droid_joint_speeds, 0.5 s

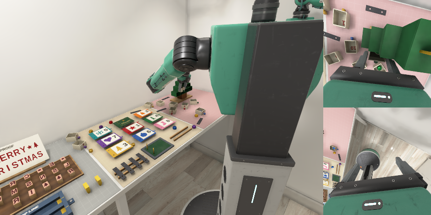R joints 129 58 -108 112 -66 98 -128, 492 -304 1244, 0 0 -100, 0 -100 0, 110. L joints 50 33 -46 78 40 -98 83, 703 328 892, 13 20 -97, 83 -56 0, 55. Torso joints 699. Base. Camera -631 201 1366, 88 20 -43, 20 -98 -6

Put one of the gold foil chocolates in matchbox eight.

[0.00, 0.00, 0.00, 0.00, 0.00, 0.00, 0.00, 0.00, -0.07, -0.03, -0.29, 0.33, -0.58, -0.07, 0.36, 0.50, 0.000, 0.000, 0.000, 0.000]
